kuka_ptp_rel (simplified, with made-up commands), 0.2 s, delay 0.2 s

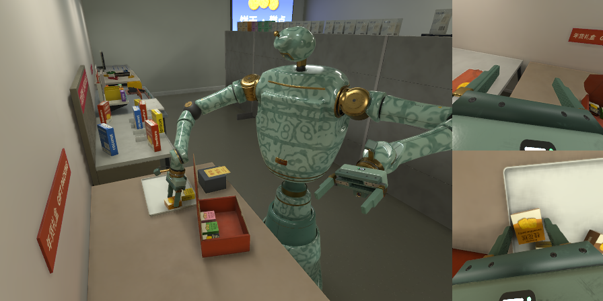R joints 65 49 -90 86 78 -71 -98, 510 -321 34, 22 -6 -97, -28 -96 0, 66. L joints 32 92 -42 128 4 -35 -89, 514 381 355, 97 -12 -22, -16 -96 -21, 110. Torso joints 390. Base. Camera 1104 552 742, -67 -62 -42, -67 74 -1

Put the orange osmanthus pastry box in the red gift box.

R: PTP_REL {A1 0.03, A2 -0.07, A3 0.01, A4 -0.15, A5 0.10, A6 -0.01, A7 -0.11}
L: PTP_REL {A1 0.00, A2 -0.04, A3 0.02, A4 -0.02, A5 0.06, A6 0.00, A7 -0.08}
